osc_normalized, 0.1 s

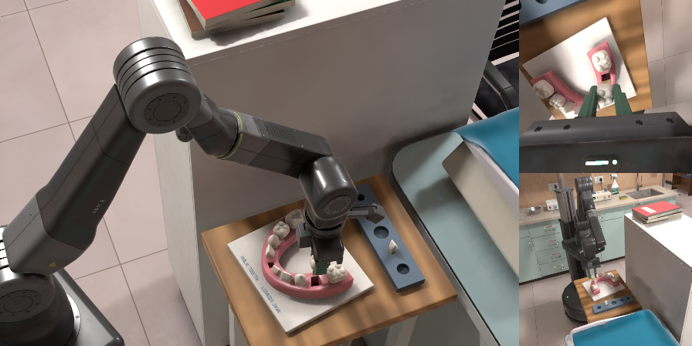R 521 -244 115, 0 1 -100, -51 -86 0, 24. Base. Camera -122 -786 1462, 41 45 -79, 75 -66 2

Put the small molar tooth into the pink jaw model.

[0.000, -0.004, -0.039, -0.005, -0.003, -0.015, 1.00, 0.000, 0.000, 0.000]
